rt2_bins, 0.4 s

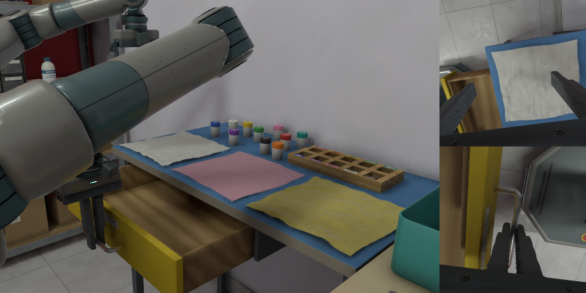R 328 72 684, 1 -1 -100, -100 -2 -1, 10. L 619 361 968, 0 0 -100, 100 0 0, 128. Base. Camera 32 -687 1155, 63 72 -30, 76 -65 1

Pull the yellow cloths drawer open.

0 118 128 128 128 128 128 255 128 128 128 128 128 128 0 128 128 128
